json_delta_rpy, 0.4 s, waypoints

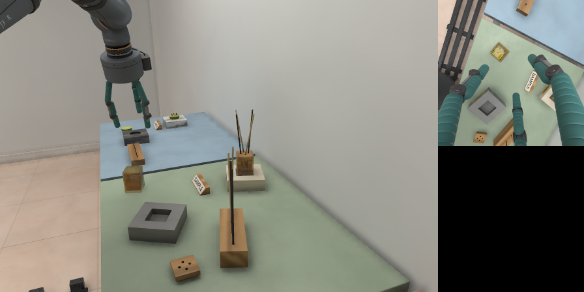R 464 575 248, 9 29 -95, 37 88 30, 86. Camera 418 -362 505, 29 89 -36, 95 -32 -3

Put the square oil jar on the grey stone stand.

{"arm": {"position": {"x": -14.4, "y": 65.6, "z": -4.2}, "rotation": {"roll": 1.3, "pitch": -2.0, "yaw": 3.3}}}
